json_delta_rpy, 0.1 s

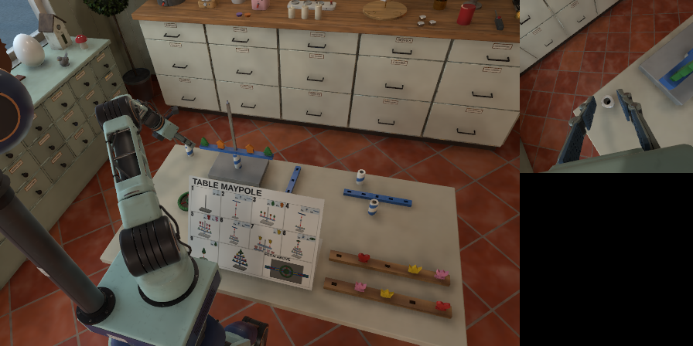R 685 301 80, 46 -22 -86, -43 -91 0, 49. Base. Camera -293 -397 1065, 64 25 -72, 29 -95 -8

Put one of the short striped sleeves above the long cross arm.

{"arm": {"position": {"x": 0.3, "y": 0.2, "z": -8.3}}}
